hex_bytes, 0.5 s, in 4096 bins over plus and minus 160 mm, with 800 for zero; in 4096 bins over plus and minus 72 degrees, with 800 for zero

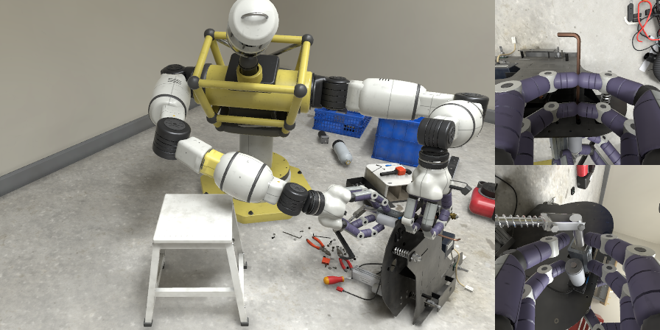R 474 874 1225, 93 31 20, 24 -92 30, 24, tips 29 -26 235, 29 24 235, -29 32 235, -29 -35 235. L 590 844 1085, 8 99 -13, -70 -3 -71, 0, tips 29 10 209, 29 -10 209, -29 -10 209, -29 10 209. Camera 1221, 1 49 87, 100 -2 0

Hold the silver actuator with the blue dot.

8008007FF800800800ED280086A7FF80081D802800800800800800800800801800800800800FFF800800800800800800800800800800800800
